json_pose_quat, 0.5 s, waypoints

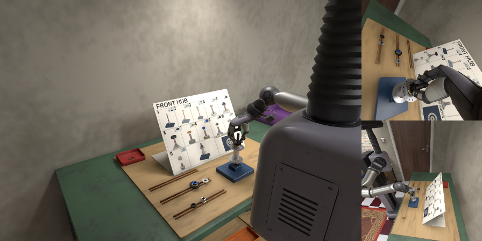R 396 -359 155, -1 0 -100, 82 57 -1, 10, tips 11 27 104, 21 49 106, 5 49 105, -9 35 48. Base. Camera -14 341 549, 67 -65 -37, -70 -72 -1
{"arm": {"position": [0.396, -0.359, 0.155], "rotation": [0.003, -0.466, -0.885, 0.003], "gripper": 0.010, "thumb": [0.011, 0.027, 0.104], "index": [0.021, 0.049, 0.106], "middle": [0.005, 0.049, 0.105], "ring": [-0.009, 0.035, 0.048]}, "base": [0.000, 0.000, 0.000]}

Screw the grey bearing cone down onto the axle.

{"arm": {"position": [0.393, -0.359, 0.154], "rotation": [0.002, -0.896, -0.445, 0.004], "gripper": 0.000, "thumb": [0.018, 0.042, 0.099], "index": [0.018, 0.039, 0.102], "middle": [0.005, 0.042, 0.102], "ring": [-0.009, 0.036, 0.047]}}
